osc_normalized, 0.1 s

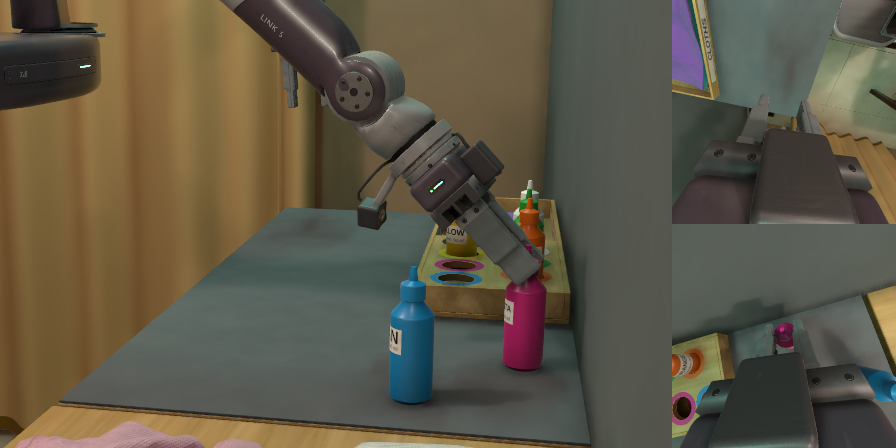R 734 -263 103, 70 -7 -71, -11 -99 -1, 25. L 410 295 200, 8 0 -100, -100 -1 -8, 40. Base. Camera 724 -1203 337, -17 96 -21, 98 18 1

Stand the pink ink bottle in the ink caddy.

[-0.003, 0.000, 0.000, 0.000, 0.000, 0.000, 0.59, 0.000, 0.000, 0.000, 0.000, 0.000, 0.000, 0.14, 0.000, 0.000, 0.000]
